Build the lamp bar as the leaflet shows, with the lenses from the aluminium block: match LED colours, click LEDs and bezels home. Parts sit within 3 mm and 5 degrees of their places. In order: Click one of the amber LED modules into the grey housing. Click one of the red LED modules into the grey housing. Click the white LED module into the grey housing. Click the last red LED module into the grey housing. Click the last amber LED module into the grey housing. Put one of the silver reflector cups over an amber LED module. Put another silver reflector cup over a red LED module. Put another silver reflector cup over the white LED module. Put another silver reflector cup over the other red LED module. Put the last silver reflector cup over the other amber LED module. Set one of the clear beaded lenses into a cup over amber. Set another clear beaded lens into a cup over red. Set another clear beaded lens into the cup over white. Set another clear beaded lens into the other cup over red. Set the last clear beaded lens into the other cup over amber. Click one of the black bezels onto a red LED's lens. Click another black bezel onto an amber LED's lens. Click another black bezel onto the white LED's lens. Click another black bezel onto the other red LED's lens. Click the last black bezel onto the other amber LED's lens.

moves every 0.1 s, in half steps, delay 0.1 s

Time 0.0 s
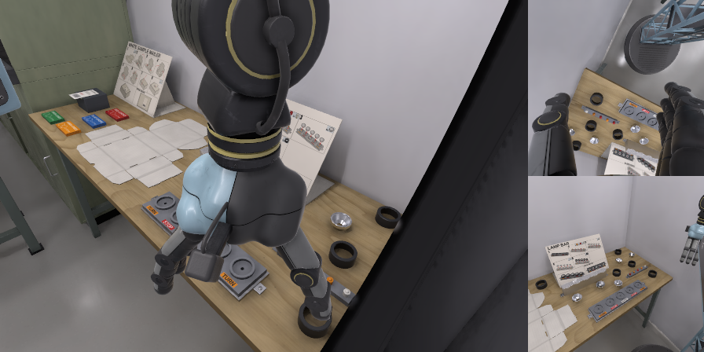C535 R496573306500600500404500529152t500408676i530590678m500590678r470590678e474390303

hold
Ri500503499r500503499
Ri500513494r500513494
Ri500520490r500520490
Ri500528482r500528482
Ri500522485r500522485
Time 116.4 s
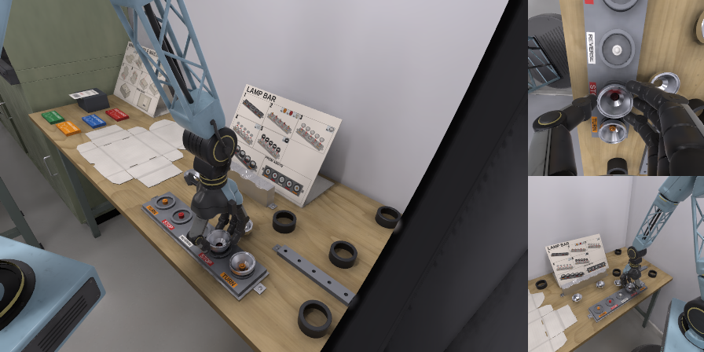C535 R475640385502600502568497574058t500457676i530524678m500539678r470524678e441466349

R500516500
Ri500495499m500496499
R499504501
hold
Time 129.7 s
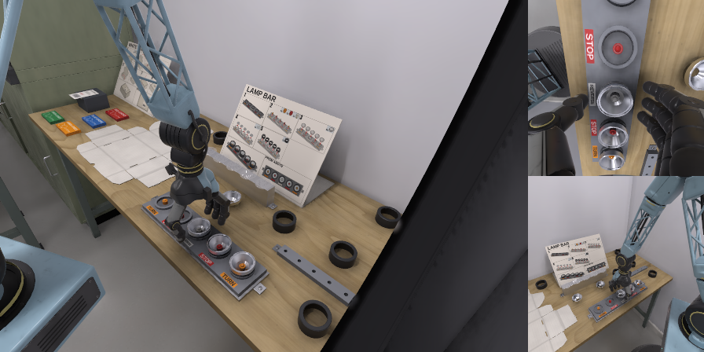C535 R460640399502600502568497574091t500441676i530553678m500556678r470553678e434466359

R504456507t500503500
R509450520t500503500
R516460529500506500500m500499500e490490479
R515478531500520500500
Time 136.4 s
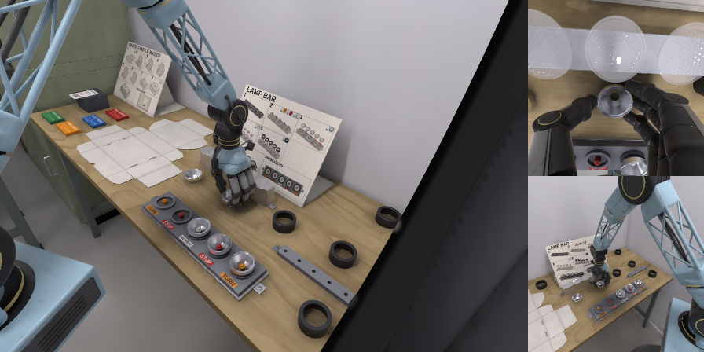C535 R478644438502600498574498432058t500457676i530523678m500538678r470525678e428482389

R471460481500492500500
R473474482500478500500
R477486483500466500500
R477490483500462500500
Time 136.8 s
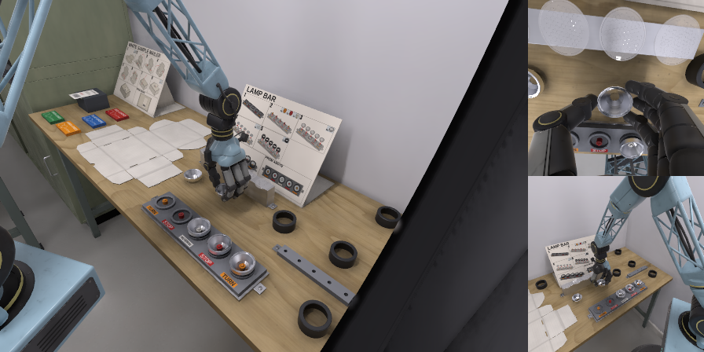C535 R473637434502600499580498440058t500457676i530523678m500538678r470525678e424476383

R476490482500460500500
R477490483500460500500
R477492483499460501500
R477492483499462501500
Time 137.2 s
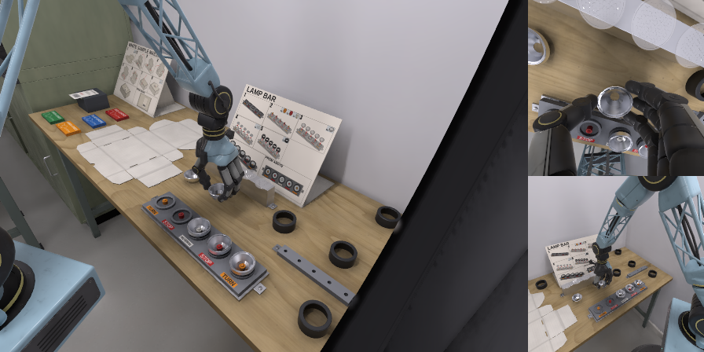C535 R469635431503600500593497464058t500457676i530523678m500538678r470525678e424472377

R476492482499462501500
R474492483500460500500
R476494482500460500500
R477494483500460500500
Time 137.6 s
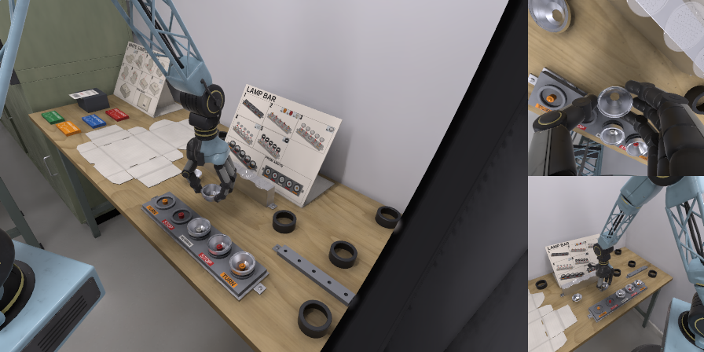C535 R463634427503600500600497492058t500457676i530523678m500538678r470525678e423470373

R477494483499462501500
R474494483499462501500e507488473
R476494482501462501500
R477492481501460501500
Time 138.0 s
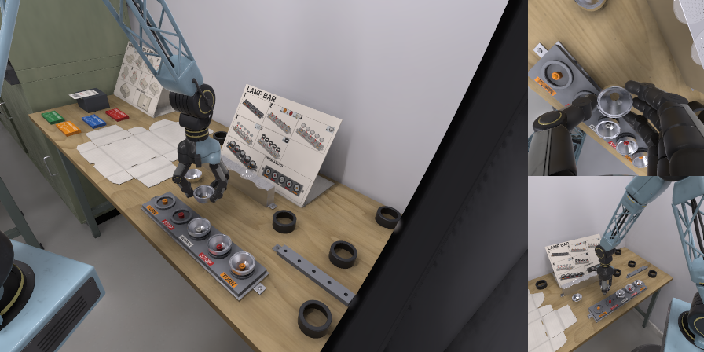C535 R458633424503600500598497519058t500457676i530523678m500538678r470525678e424467367

R477494483500460500500
R474496483500460500500
R474496483500460500500
R477496481499462501500
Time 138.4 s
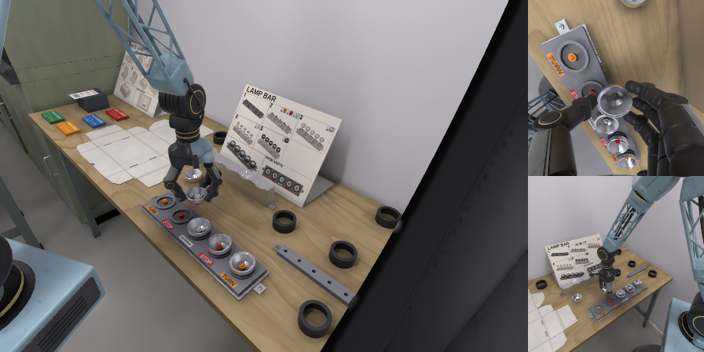C535 R454631421503600502589497546058t500457676i530523678m500538678r470525678e424465363

R477496483499462501500
R477498483500462500500
R471502481500466500500
R469510478500478500500
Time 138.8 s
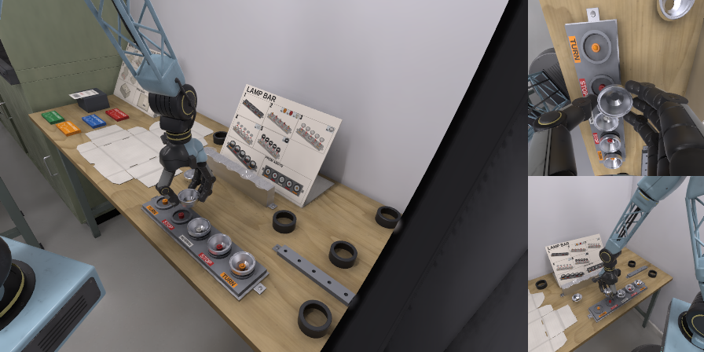C535 R449631417502600502573497568058t500457676i530523678m500538678r470525678e423464360

R471520481499490501500
R483528489
R494526494
R499514499
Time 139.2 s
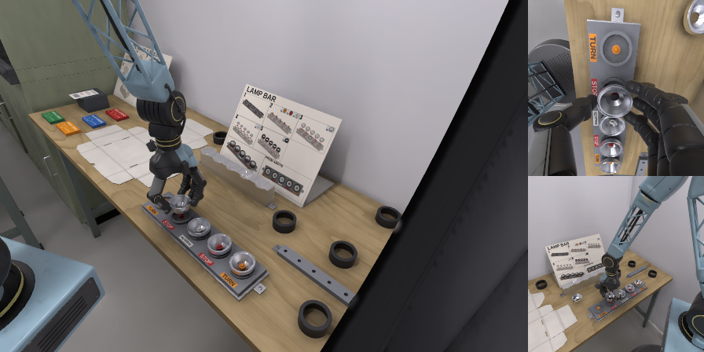C535 R444635414502600501568498574058t500457676i530523678m500538678r470525678e424465362

hold
hold
R501500501
hold
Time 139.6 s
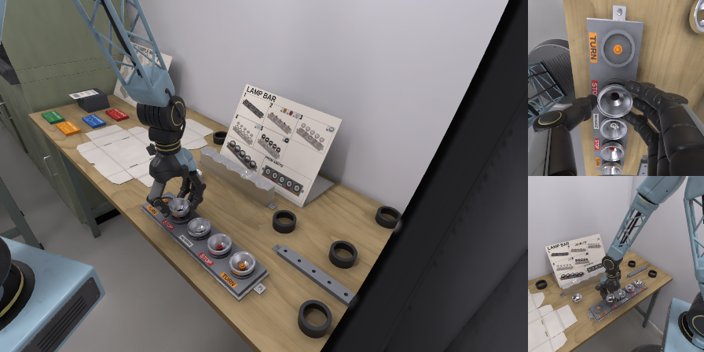C535 R444636414502600501568498574058t500457676i530523678m500538678r470525678e424465362

hold
hold
R501506501
R501514501
R501520501
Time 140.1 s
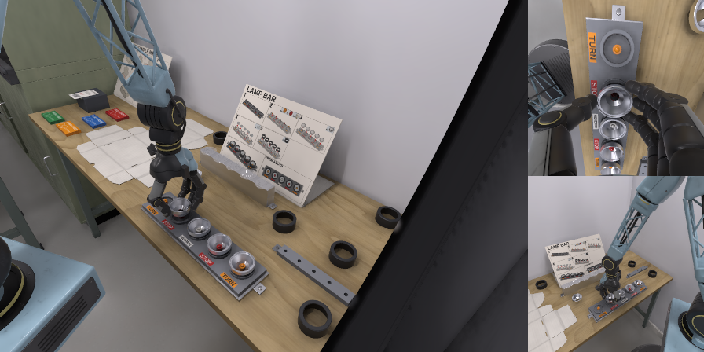C535 R444638414502600501568498573058t500457676i530523678m500538678r470525678e425466364

R501518501
R500516500501500499500
R500514500
R500510500
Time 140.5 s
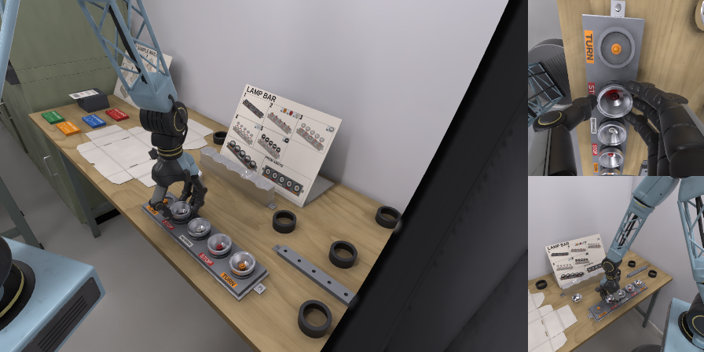C535 R444641414502600502568497574058t500457676i530523678m500538678r470524678e426467367

hold
hold
hold
hold
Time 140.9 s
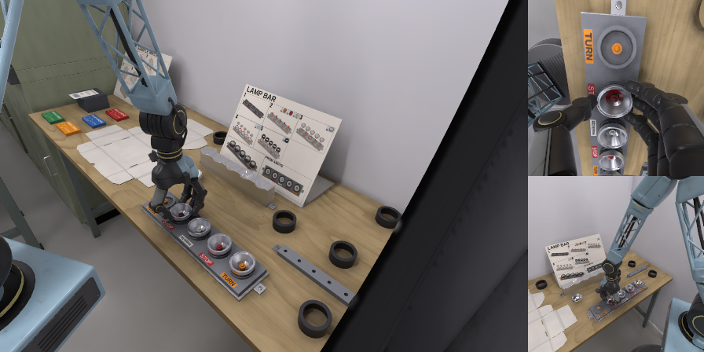C535 R444642414502600502568497573058t500457676i530523678m500538678r470524678e426468368

Rt500507499i500497499r500497499
R500498500t500502500i500499500m500499500r500499500
Rt500499500i500501500m500501500r500501500
hold
Rt500499500i500501500m500501500r500501500
Rt500499500i500501500m500502500r500501500
Rt500497500i500504500m500503500r500504500
Rt500493500i500510500m500507500r500510500
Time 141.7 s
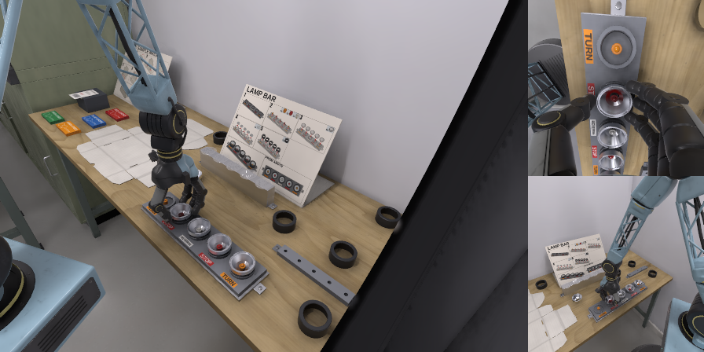C535 R444641414502600502568497573063t500454676i530525678m500540678r470527679e426468367

Rt500490500i500515500m500509500r500515500
Rt500489500i500520500m500511500r500519500
Rt500489500i500521500m500512500r500519500
Rm500508500
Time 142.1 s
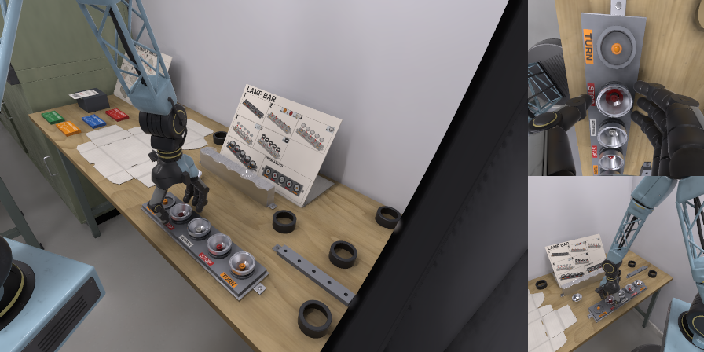C535 R444641414502600502568497573084t500444676i530545678m500551678r470546679e426468367

Rt500496500m500504500
R500490500t500499500m500500499
R500472500t500501500m500498500
R500456508t500502500
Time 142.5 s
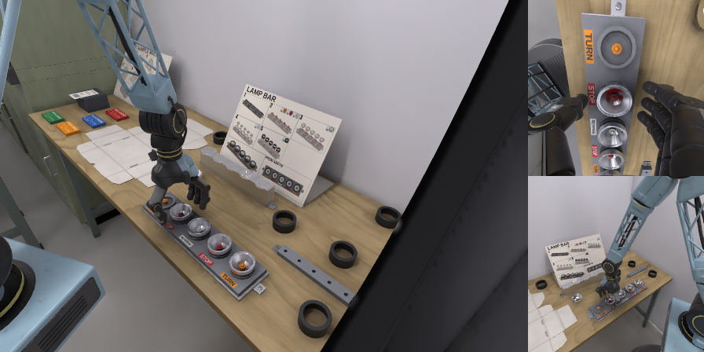C535 R444639414502600502568497574091t500440676i530553678m500554678r470553679e425466365

R499450524t500503499m500499500r500501499
R498458540500492500500t500504500
R496476547500476500500
R498490548500466500500t500502500
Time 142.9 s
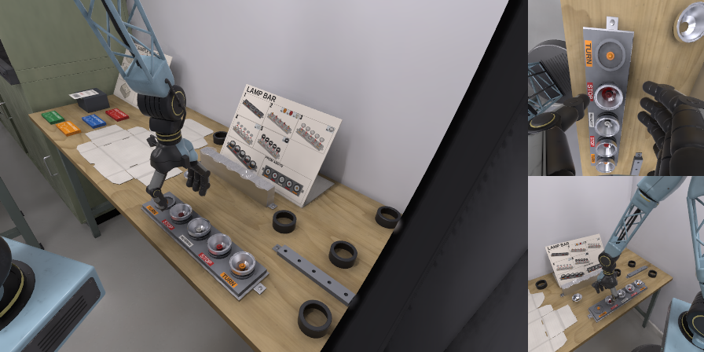C535 R444631421502600502563497578087t500443676i530553678m500553678r470553678e422464361

R498500548499460501500
R498500548500460500500
R496502547501460501500
R496502547501462501500
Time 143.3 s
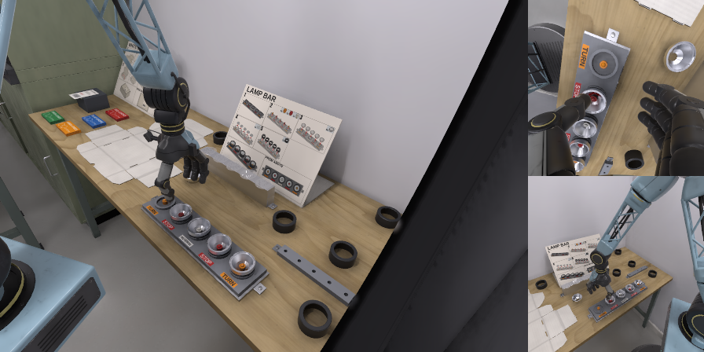C535 R443631432501600503535497594086t500444676i530553678m500553678r470553678e426467365

R498504548500462500500
R496504550500460500500
R498504548500460500500
R498504545501460501500
